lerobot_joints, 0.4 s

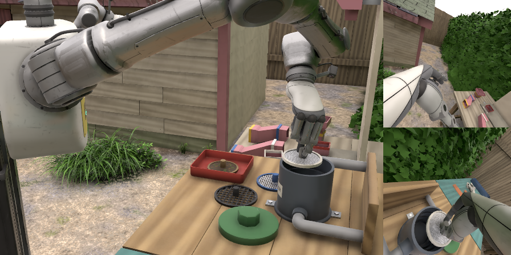R joints 110 54 -119 85 -76 98 -39, 583 -293 157, -13 3 -99, -23 -97 0, 3, tips 16 37 134, 18 63 135, 7 49 68, -11 46 60. L joints -20 54 60 141 72 -82 90, 403 541 289, 63 -53 -57, -60 -80 8, 104, tips 9 10 133, 25 -112 135, 7 -113 135, -11 -113 131. Torso joints 637. Base. Camera 95 -1065 535, 27 90 -35, 96 -29 -1
{"right_j1.pos": 110.4, "right_j2.pos": 53.7, "right_j3.pos": -119.3, "right_j4.pos": 85.0, "right_j5.pos": -75.5, "right_j6.pos": 97.8, "right_j7.pos": -39.4, "right_grip.pos": 3, "right_thumb_x.pos": 16.3, "right_thumb_y.pos": 36.9, "right_thumb_z.pos": 133.9, "right_index_x.pos": 17.6, "right_index_y.pos": 63.3, "right_index_z.pos": 135.3, "right_middle_x.pos": 6.9, "right_middle_y.pos": 48.6, "right_middle_z.pos": 67.6, "right_ring_x.pos": -10.7, "right_ring_y.pos": 46.2, "right_ring_z.pos": 60.1, "left_j1.pos": -19.7, "left_j2.pos": 54.4, "left_j3.pos": 60.4, "left_j4.pos": 141.4, "left_j5.pos": 71.6, "left_j6.pos": -82.1, "left_j7.pos": 89.5, "left_grip.pos": 100, "left_thumb_x.pos": 8.8, "left_thumb_y.pos": 9.9, "left_thumb_z.pos": 133.1, "left_index_x.pos": 24.9, "left_index_y.pos": -112.5, "left_index_z.pos": 134.8, "left_middle_x.pos": 6.5, "left_middle_y.pos": -112.5, "left_middle_z.pos": 135.3, "left_ring_x.pos": -11.4, "left_ring_y.pos": -113.3, "left_ring_z.pos": 131.3, "t1.pos": 636.9, "forward.pos": 0.0, "left.pos": 0.0, "turn_left.pos": 0.0}

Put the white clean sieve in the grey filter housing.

{"right_j1.pos": 109.5, "right_j2.pos": 52.4, "right_j3.pos": -119.1, "right_j4.pos": 81.6, "right_j5.pos": -76.3, "right_j6.pos": 97.5, "right_j7.pos": -41.1, "right_grip.pos": 0, "right_thumb_x.pos": 17.3, "right_thumb_y.pos": 51.9, "right_thumb_z.pos": 128.8, "right_index_x.pos": 20.0, "right_index_y.pos": 47.4, "right_index_z.pos": 129.4, "right_middle_x.pos": 6.8, "right_middle_y.pos": 48.6, "right_middle_z.pos": 67.5, "right_ring_x.pos": -10.6, "right_ring_y.pos": 46.2, "right_ring_z.pos": 60.0, "left_j1.pos": -19.7, "left_j2.pos": 54.3, "left_j3.pos": 60.4, "left_j4.pos": 141.4, "left_j5.pos": 71.7, "left_j6.pos": -82.1, "left_j7.pos": 89.5, "left_grip.pos": 100, "left_thumb_x.pos": 8.8, "left_thumb_y.pos": 9.9, "left_thumb_z.pos": 133.1, "left_index_x.pos": 24.9, "left_index_y.pos": -112.5, "left_index_z.pos": 134.8, "left_middle_x.pos": 6.5, "left_middle_y.pos": -112.5, "left_middle_z.pos": 135.3, "left_ring_x.pos": -11.4, "left_ring_y.pos": -113.3, "left_ring_z.pos": 131.3, "t1.pos": 636.9, "forward.pos": 0.1, "left.pos": 0.0, "turn_left.pos": 0.0}
